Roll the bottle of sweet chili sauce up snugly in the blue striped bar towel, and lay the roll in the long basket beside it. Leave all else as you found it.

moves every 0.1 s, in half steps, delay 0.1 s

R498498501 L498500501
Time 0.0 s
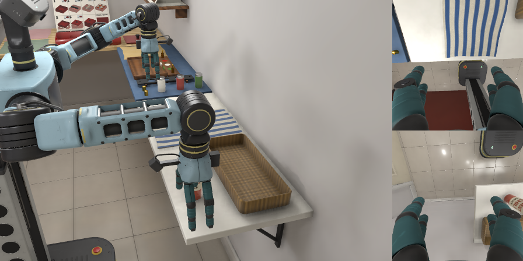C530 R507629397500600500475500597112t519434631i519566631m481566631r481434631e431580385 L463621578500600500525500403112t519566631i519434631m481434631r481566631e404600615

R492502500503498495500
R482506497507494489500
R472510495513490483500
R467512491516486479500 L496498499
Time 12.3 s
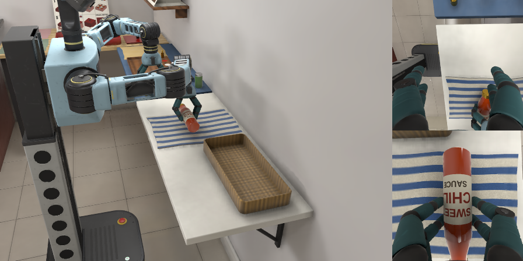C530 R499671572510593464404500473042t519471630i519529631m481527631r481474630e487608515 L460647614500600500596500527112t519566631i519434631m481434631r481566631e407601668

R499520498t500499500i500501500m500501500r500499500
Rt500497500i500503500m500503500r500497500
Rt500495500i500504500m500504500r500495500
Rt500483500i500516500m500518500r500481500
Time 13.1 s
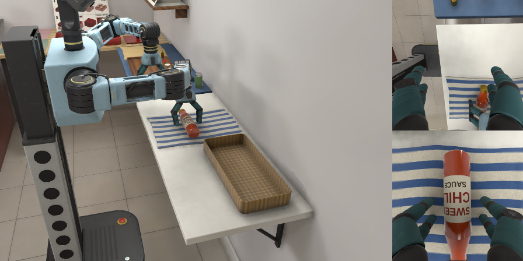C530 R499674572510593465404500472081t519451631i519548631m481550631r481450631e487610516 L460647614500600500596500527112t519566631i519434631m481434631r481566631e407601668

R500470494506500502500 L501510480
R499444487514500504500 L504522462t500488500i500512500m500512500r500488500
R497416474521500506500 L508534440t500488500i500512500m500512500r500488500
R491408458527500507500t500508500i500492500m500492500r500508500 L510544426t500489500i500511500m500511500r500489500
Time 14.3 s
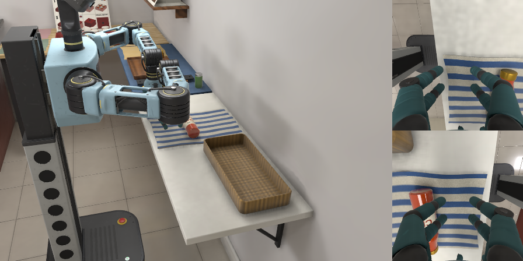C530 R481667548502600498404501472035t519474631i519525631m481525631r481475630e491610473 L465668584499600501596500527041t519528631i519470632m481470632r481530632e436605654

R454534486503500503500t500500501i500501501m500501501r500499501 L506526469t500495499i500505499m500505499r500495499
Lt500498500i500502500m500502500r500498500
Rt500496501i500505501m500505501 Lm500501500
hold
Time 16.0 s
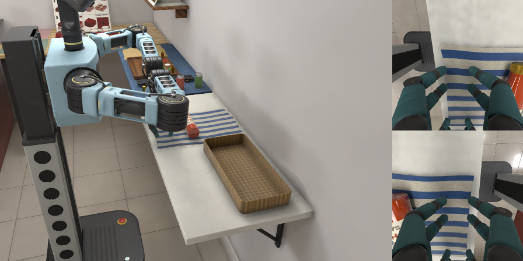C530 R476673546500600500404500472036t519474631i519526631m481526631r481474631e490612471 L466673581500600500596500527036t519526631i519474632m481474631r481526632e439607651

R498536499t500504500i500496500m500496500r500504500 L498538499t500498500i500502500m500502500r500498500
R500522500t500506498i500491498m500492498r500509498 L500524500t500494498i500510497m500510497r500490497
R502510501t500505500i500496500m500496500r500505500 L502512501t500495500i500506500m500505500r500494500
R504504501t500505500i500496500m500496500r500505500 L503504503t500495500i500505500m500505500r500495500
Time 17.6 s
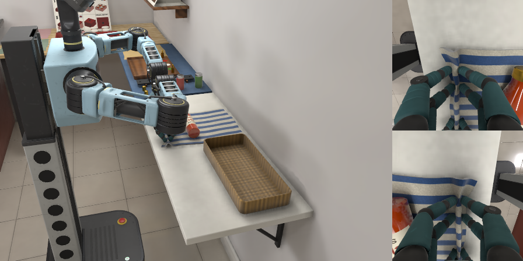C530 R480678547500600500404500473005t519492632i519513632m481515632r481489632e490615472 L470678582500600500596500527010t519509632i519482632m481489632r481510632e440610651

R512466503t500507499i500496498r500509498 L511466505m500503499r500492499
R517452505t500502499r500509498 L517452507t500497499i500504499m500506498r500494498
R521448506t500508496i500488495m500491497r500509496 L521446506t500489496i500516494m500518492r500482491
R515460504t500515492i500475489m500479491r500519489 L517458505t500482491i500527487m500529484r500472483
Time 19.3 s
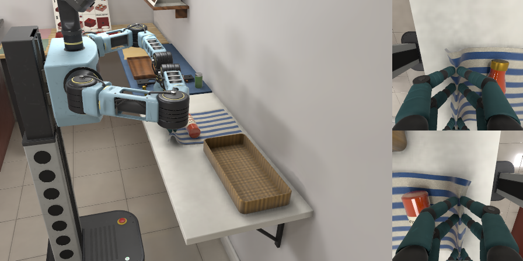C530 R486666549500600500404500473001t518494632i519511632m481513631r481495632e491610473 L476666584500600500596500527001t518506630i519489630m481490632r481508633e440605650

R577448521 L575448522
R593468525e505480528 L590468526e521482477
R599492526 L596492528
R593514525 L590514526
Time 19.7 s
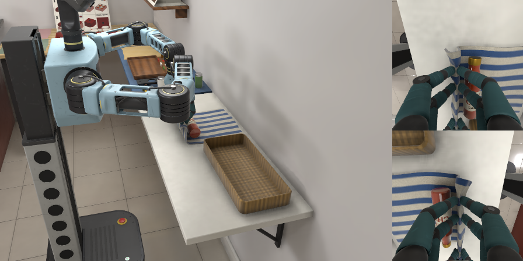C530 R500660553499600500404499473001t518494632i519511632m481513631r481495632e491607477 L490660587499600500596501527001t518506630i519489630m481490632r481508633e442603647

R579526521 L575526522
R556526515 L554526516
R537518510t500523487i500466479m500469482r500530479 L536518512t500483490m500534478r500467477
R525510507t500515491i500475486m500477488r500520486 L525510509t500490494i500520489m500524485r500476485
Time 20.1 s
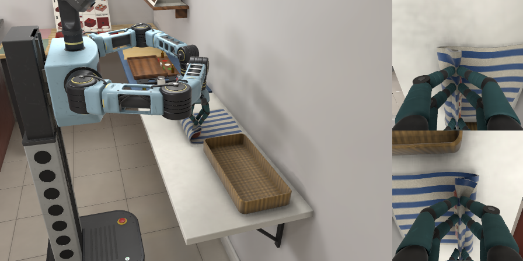C530 R510664556499600499404499473001t518494632i519511632m481513631r481495632e492608481 L500663590499600500596501527001t518506630i519489630m481490632r481508633e445604644

R521504506t500504496i500488494m500488495r500506495 L521504506t500500499i500508497m500509494r500492494
R529504508t500484499i500511499m500509500r500483500 L529502508t500519502i500487501m500485499r500516499
R539504510t500493500i500503499m500501500r500492500 L539504510t500509502i500496501m500494499r500507499
R552506514t500483500i500516500m500514501r500481500 L550506515t500519501i500483501m500482500r500520499
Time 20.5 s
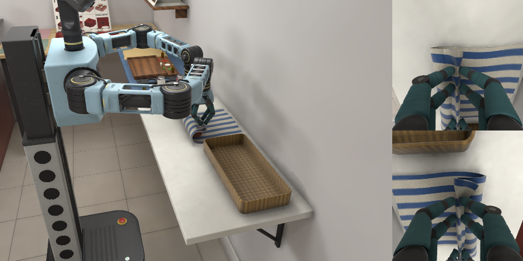C530 R515664557500600500404500473011t518486631i519513631m481515631r481488631e492609483 L504664591500600500596500527014t518516631i519485630m481485631r481514631e447605642

R556504515t500494500i500507500m500505500r500492500 L555504517t500505500i500494501m500494500r500507500
R546490512t500486500i500516500m500515500r500484500 L546490514t500514500i500485500m500485500r500515500
R523474506t500496500i500505500m500505500r500495500 L523474506t500504500i500494500m500495500r500505500
R477460494t500486500i500515500m500515500r500486500 L477460492t500514500i500484500m500485500r500515500
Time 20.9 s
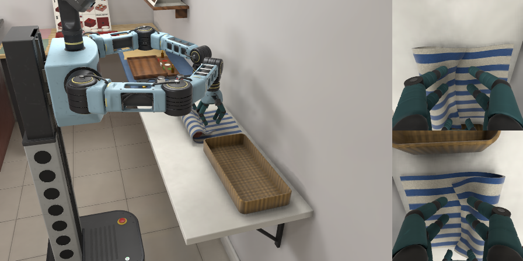C530 R523664559499600500404499473040t518472631i519528631m481527631r481472632e492608489 L513664594499600500596501527043t518530631i519471631m481471631r481529631e450605638

R432460482t500496500i500505500m500505500r500495500 L431460479t500504500i500495500m500495500r500505500
R402484472t500486500i500515500m500515500r500485500 L402484472t500514500i500485500m500485500r500515500
R396510470t500480500i500521500m500521500r500479500 L396510472t500518500i500481500m500481500r500519500
R423520477 L423520479
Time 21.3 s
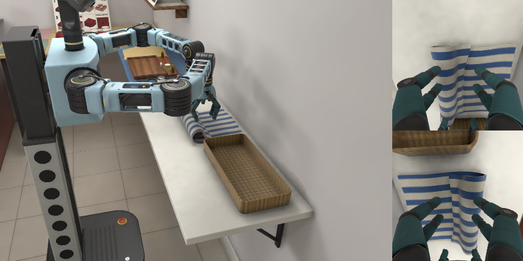C530 R512660556501600500404501473070t518456632i519542632m481542632r481458632e492607482 L501660590501600500596499527073t518545632i519456632m481456632r481544632e445603644

R456516486r500488499 L456516488t500509499
Rm500505499 Li500496499
R492504498
hold
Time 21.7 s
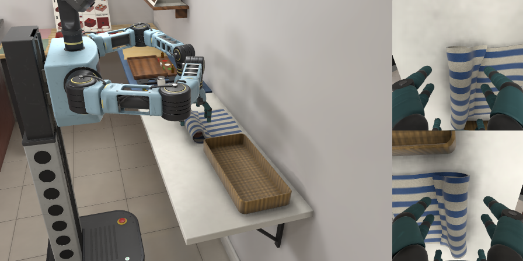C530 R506662555501600500404501473091t518446631i519554631m481553631r481446631e492608479 L496662589501600500596499527091t518554631i519447631m481447631r481553632e444604646

hold
hold
R504530501t500503500i500497500m500497500r500503500 L504530501t500497500i500503500m500503500r500497500
R508558502t500504500i500493501m500492501r500508501 L510560503t500494501i500508501m500507501r500493501
R508576502i500496500m500495500r500504500 L510578503t500495500i500505500m500504500r500497500
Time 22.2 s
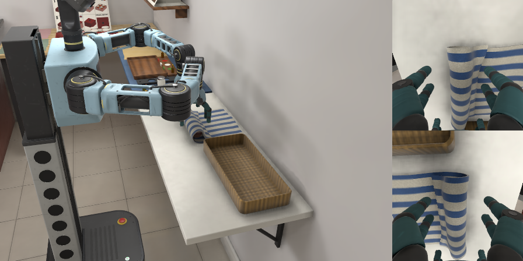C530 R506663555500600500404500473091t518447631i519553631m481553631r481446631e492608479 L496663589500600500596500527090t518553631i519447631m481447631r481553631e444604646

R504574501t500509500i500491500m500490500r500509500 L506574502t500490500i500510500m500509500r500492500
R498552499t500511500i500490500m500489500r500510500 L500552500t500489499i500511499m500510499r500491499
R494530498t500511500i500490500m500489500r500511500 L496530499t500489500i500511500m500510500r500490500
R493514496t500511500i500490500m500489500r500511500 L494512498t500488500i500512500m500511500r500490500
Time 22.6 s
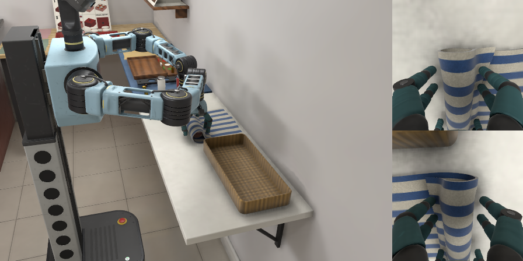C530 R508675555500600500404500473072t518456631i519544632m481543631r481456631e492613480 L497675590500600500596500527069t518542631i519457631m481456631r481545632e445610644

Rt500511500i500490500m500489500r500511500 L492504498t500488500i500512500m500512500r500489500
R494502498t500512500i500489500m500488500r500512500 Lt500493500i500511500m500512500r500489500
R494500498t500510499i500488499m500495499r500511499 L494500498t500495500i500505500m500505500r500490500
R492498498t500500499i500494499m500499499r500506499 L492498498t500495500i500504500m500505500r500495500
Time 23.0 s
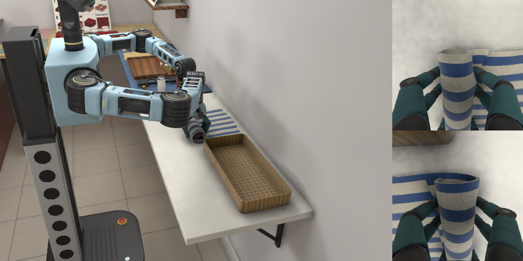C530 R507677555500600500404500473049t518468632i519533632m481533632r481468632e492614480 L497677589500600500596500527045t518531631i519470631m481469632r481532632e445610645

R490496497t500505498i500492498m500492498r500508498 L490496497t500499499i500502499m500502499r500497499
R481486495t500514496i500479494m500479495r500520494 L481488495t500490498i500516496m500516496r500485496
R467478491t500523494i500468489m500467490r500532489 L467478491t500482495i500528491m500529491r500472491
R448474486t500524493i500465487m500465488r500535487 L448474486t500477492i500535486m500536486r500465486
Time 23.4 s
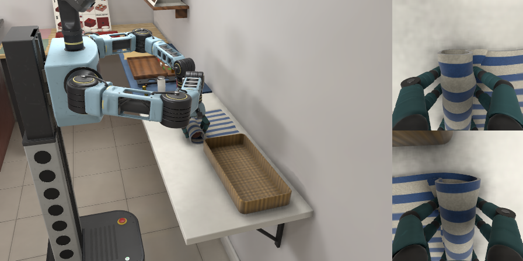C530 R506676554500600500404500473047t518468631i519532631m481533631r481469631e492614479 L496676589500600500596500527043t518530631i519471631m481470631r481531631e444610645

R430478481 L431476479t500478493e485484519
R417486478r500533488 L419486476r500466487
R413494477 L416494473t500482495i500529489m500531488r500469489
R416506480e496502482 L420506474t500484495i500526490m500529489r500471490
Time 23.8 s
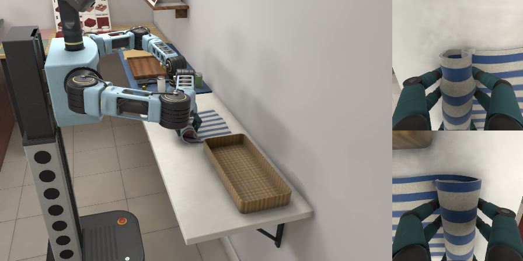C530 R495673551501600500404501473045t519470630i519531631m481532631r481471631e491613474 L485673586501600500596499527033t519525630i519476630m481473631r481528631e441608649

R426514482e497502487 L429514479t500485496i500524491m500527490r500473491
R442520486 L445520483t500487496i500522492m500525491r500475492
R455520490t500522494i500466488r500532488 L458522487t500488497i500521493m500524492r500476493
R472514495t500513498i500476494m500477494r500522494 Lt500495499i500511497m500514496r500485497
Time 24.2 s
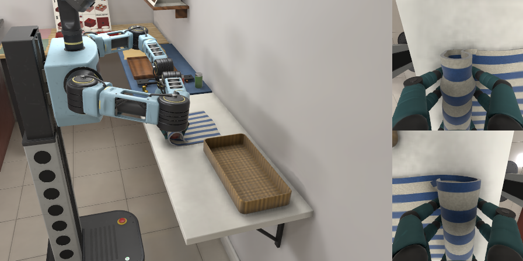C530 R484676548501600500404501473045t519470630i519531631m481532631r481471631e490614472 L474675583501600500596499527032t519525630i519477630m481473631r481528631e439609651

R486504498t500496501i500498500m500498500r500501500 L487504494t499510502i500491502m500495501r500504501
R494496500t500485501i500514500m500513500r500485500 L495496497t499521501i500478501m500482500r500517500
R496488501t500483501i500517500m500516500r500482500 L499492498t500521501i500476500m500480500r500519500
R498468501t500486500i500517499m500516500r500483499 L500492500494500498500m500483499r500516499
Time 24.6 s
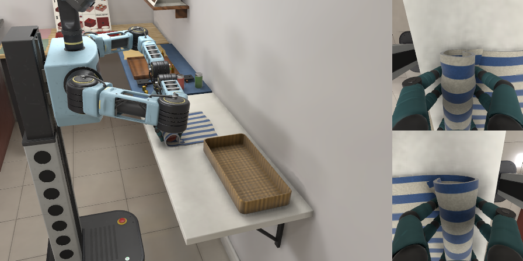C530 R482677548500600500404500473061t519461631i519537632m481537631r481463631e490614472 L472676583500600500596500527059t518539631i519464632m481463632r481538631e439609651

R497444505t500498500i500504500m500504500r500495500 L501492502488500497500t500503500i500494500m500494500r500505500
R495426511502500494500r500501500 L501494504481500495500t500503500i500495500m500495500r500505500
R491420516503500488500t500505500i500494500m500494500r500506500 L500494506477500494500t500506500i500494500m500494500r500506500
R489436518506500477500t500501500i500499500m500499500r500502500 L501492504473500493500r500505500
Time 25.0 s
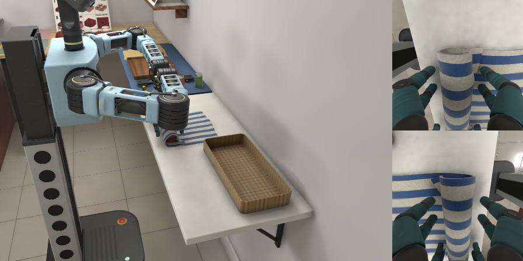C530 R481670548501600500404501473076t519454631i519546631m481546631r481453631e491611473 L472675583501600495596500527079t519547631i519453631m481452631r481548631e437610653

R487458517509498467500t500506500i500491500m500491500r500509500 L503492505472500490500
R488476513511500459500t500504500i500496500m500496500r500505500 L503492505475500491500
R488486513512500456500t500511500i500489500m500488500r500512500 L501494504481500495500
R488490513514500454500t500512500i500489500m500488500r500512500 L499496502488500497500
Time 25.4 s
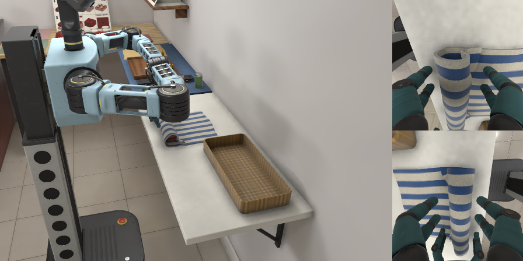C530 R480661552520598505406520474063t519460631i519539631m481539631r481461631e491606476 L473674583506598479596500527090t519553631i519448631m481447631r481552631e428612659

R488492515514500454500t500512500i500488500m500488500r500512500
R488494515514500454500t500512500i500488500m500488500r500512500
R488496515512500454500t500506500i500494500m500494500r500505500
R486500515512500456500t500506500i500494500m500494500r500506500e503486559
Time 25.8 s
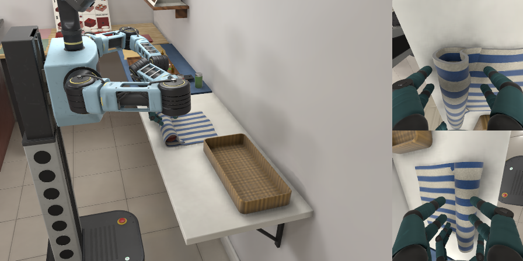C530 R479660554544589512414546476034t519475632i519526632m481525631r481475631e492604482 L473674583507597475596500527090t519553631i519448631m481447631r481552631e427612660

R486502515512500456500t500506500i500494500m500494500r500506500e501486566
R486502515514500456500t500506500i500494500m500494500e494478577
R486504513514498456500t500506500i500494500m500494500r500506500e491472580
R487506511513498460500t500506500i500494500m500494500r500506500e486464583
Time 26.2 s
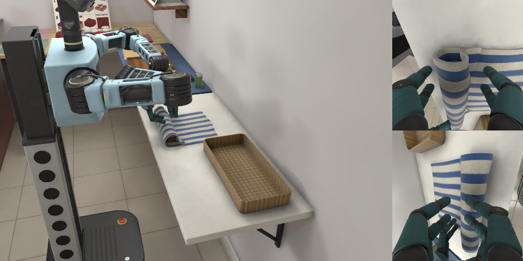C530 R478660557562576517426564479023t519481631i519520632m481519631r481480631e492602491 L473674583507597475596500527090t519553631i519448631m481447631r481552631e427612660

R490506508509498467500t500506500i500494500m500494500r500506500e482462576
R493504504506500479500t500506500i500494500m500494500r500506500e485472554
R498500501503500488500t500506500i500494500m500494500r500506500
R498500499t500506500i500494500m500494500r500506500
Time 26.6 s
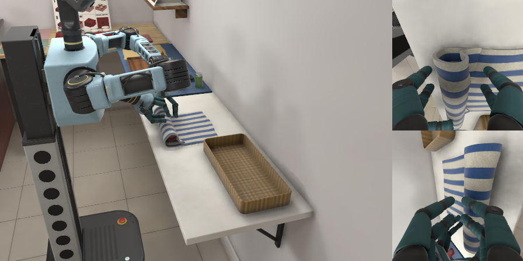C530 R477660559576561522441579483007t519490632i519513632m481512631r481488631e489596504 L473674584507597475596500527090t519553631i519448631m481447631r481552631e427612660

Rt500505500i500494500m500494500r500506500
Ri500494500m500495500r500506500
Rt500507497i500490496m500491496r500509496
Rt500512494i500483491m500483491r500516491
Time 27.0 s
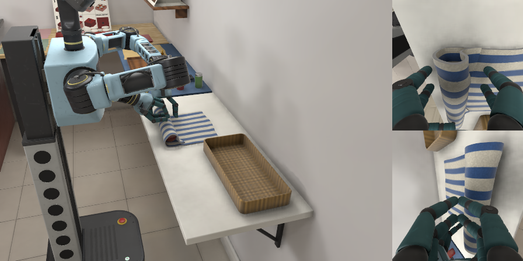C530 R477661559577560522442580484000t519495632i519507632m481506632r481494632e489596505 L473674584507597475596500527090t519553631i519448631m481447631r481552631e427612660

Rt500515492i500478488m500479488r500521488
Rt500520488i500470480m500471480r500529481
Rt500521487i500469479m500470479r500530480
R501516498e495496509 L501500498
R506536500t500520488m500470480r500529480e490494520 L502500499
R533538509e494484507 L516500502
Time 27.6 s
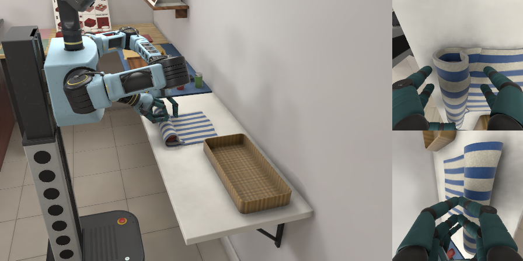C530 R477662559577560522442580484000t519496630i519506631m481505631r481495631e489596505 L473674583507597475596500527090t519553631i519448631m481447631r481552631e427612660

R566524518e499478481 L531498508
R593508525t500521488e505476458 L546498512
R607506527e507482452 L552500514
R614506529e506488456 L556500515
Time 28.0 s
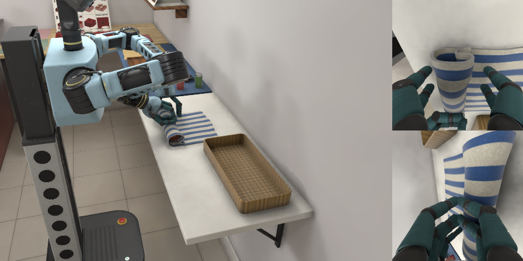C530 R486665562577560521442580484000t519496631i519505631m481504631r481495631e489592504 L478674585507597475596500527090t519553631i519448631m481447631r481552631e428612659

R618508530i500471480m500471480e503494466 L558500516
R595492523 L544500512
R561468512
R505454497
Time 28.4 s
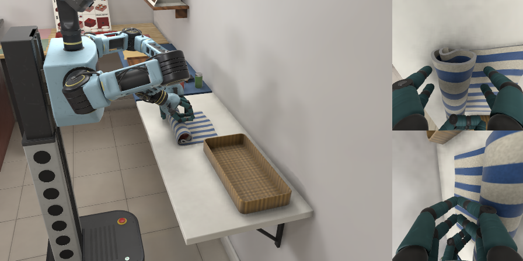C530 R503664566576562521441579483000t519496631i519505631m481504631r481494631e489590497 L486674587506597475596501527090t519553631i519448631m481447631r481552631e432613657

R456454486
R423476477
R414502475e496500532
R433530480
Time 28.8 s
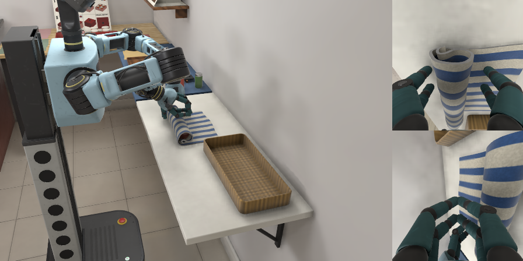C530 R496658564577560522442580484000t519496631i519506631m481504631r481494631e489587496 L487674587507597475596500527090t519553631i519448631m481447631r481552631e432612657

R464550488t500518489i500473482m500474483r500527483
R512546503 L512500503
R556530515t500519489i500472481m500473482r500528482 L529500508
R589512524t500521488i500470479m500471480r500530480e507512473 L545500510
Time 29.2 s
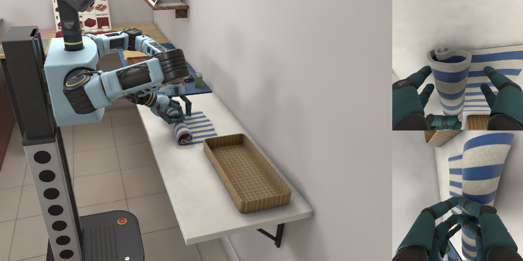C530 R494665564577560522443580484000t519495631i519505631m481504631r481494631e489590500 L488674588507597475596500527090t519553631i519448631m481447631r481552631e432612657

R606508529t500522487i500471480e509514467 L553500512
R614508531e507514475 L556500515
R614508531e504510485 L556500515
R589488522 L542500511
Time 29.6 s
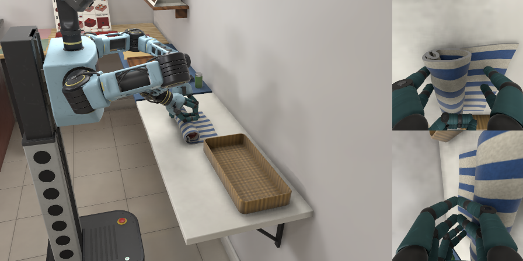C530 R511665569576561521441579483000t519496631i519505631m481504631r481494631e490591496 L497674590507597475596500527090t519553631i519447631m481447631r481552631e436613654

R557464513 L523500506
R507452498
R458452487
R423474477
